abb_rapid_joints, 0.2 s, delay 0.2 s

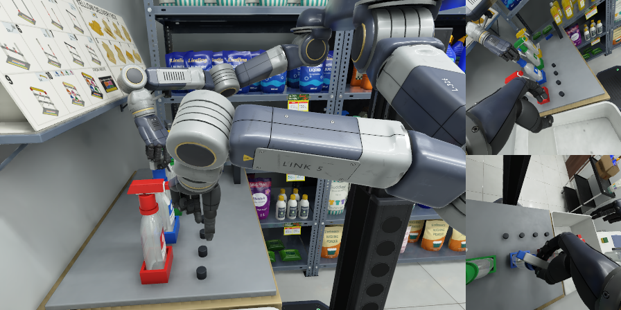R joints -5 73 -57 32 73 -99 -109, 567 -12 283, 23 -17 -96, -76 59 -28, 17, tips 14 28 125, 24 59 126, 6 61 125, -10 40 66, -21 39 60. L joints 79 63 -84 92 96 -81 -67, 415 295 282, 0 0 -100, -24 97 0, 38, tips 15 -20 124, 23 -73 125, 6 -73 125, -10 -41 66, -21 -39 60. Torso joints 827. Base. Camera 384 679 563, -5 -93 -36, -100 5 -1
T_ROB_R: MoveAbsJ [-4.7,73.5,-57.0,32.3,73.2,-98.8,-108.8], vmax, fine, tool0;
T_ROB_R: g_MoveTo 17.5;
T_ROB_R: Set_thumb [14.2,27.6,124.6];
T_ROB_R: Set_index [24.2,58.8,125.8];
T_ROB_R: Set_middle [6.2,61.3,125.5];
T_ROB_R: Set_ring [-9.9,39.8,65.9];
T_ROB_R: Set_little [-21.1,38.7,59.9];
T_ROB_L: MoveAbsJ [79.2,62.6,-83.6,92.0,96.5,-81.4,-66.7], vmax, fine, tool0;
T_ROB_L: g_MoveTo 38.0;
T_ROB_L: Set_thumb [15.3,-20.0,124.1];
T_ROB_L: Set_index [23.4,-72.8,125.0];
T_ROB_L: Set_middle [6.0,-73.2,125.4];
T_ROB_L: Set_ring [-9.9,-40.6,66.3];
T_ROB_L: Set_little [-21.2,-39.4,59.8];
Set_torso [826.7];
Set_base [0.0,0.0,0.0];

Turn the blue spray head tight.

T_ROB_R: MoveAbsJ [2.8,67.9,-55.5,46.6,69.1,-88.6,-66.8], vmax, fine, tool0;
T_ROB_R: g_MoveTo 0.5;
T_ROB_R: Set_thumb [19.1,59.6,113.3];
T_ROB_R: Set_index [21.8,47.3,121.0];
T_ROB_R: Set_middle [5.4,45.9,119.2];
T_ROB_R: Set_ring [-9.9,39.8,62.8];
T_ROB_R: Set_little [-20.6,38.8,56.7];
T_ROB_L: MoveAbsJ [79.2,62.6,-83.6,92.0,96.5,-81.5,-66.8], vmax, fine, tool0;
T_ROB_L: g_MoveTo 37.9;
T_ROB_L: Set_thumb [15.6,-20.6,124.3];
T_ROB_L: Set_middle [6.0,-73.3,125.4];
T_ROB_L: Set_ring [-10.0,-40.6,66.5];
T_ROB_L: Set_little [-20.9,-39.5,59.8];
